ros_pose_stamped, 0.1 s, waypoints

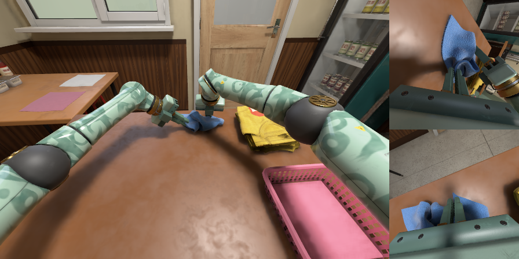R 805 -127 18, 45 -9 -89, -19 -98 0, 5. L 737 -16 37, 11 -76 -64, 7 -64 77, 6. Base. Head -6 40. Camera 264 -8 391, 76 -8 -64, -10 -99 0
right_pose: {position: {x: 0.8046, y: -0.1274, z: 0.0179}, orientation: {x: 0.968, y: -0.092, z: 0.233, w: 0.024}}
right_gripper: {position: 0.0046}
left_pose: {position: {x: 0.7367, y: -0.0155, z: 0.0369}, orientation: {x: 0.905, y: 0.054, z: 0.037, w: 0.421}}
left_gripper: {position: 0.0060}
base: {forward: 0.0000, left: 0.0000, turn_left: 0.000}
head: {pan: -0.100, tilt: 0.699}

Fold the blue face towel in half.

right_pose: {position: {x: 0.8052, y: -0.1272, z: 0.0146}, orientation: {x: 0.968, y: -0.097, z: 0.231, w: 0.025}}
right_gripper: {position: 0.0058}
left_pose: {position: {x: 0.7371, y: -0.0155, z: 0.0366}, orientation: {x: 0.906, y: 0.056, z: 0.038, w: 0.418}}
left_gripper: {position: 0.0010}
base: {forward: 0.0005, left: 0.0005, turn_left: 0.000}
head: {pan: -0.116, tilt: 0.697}
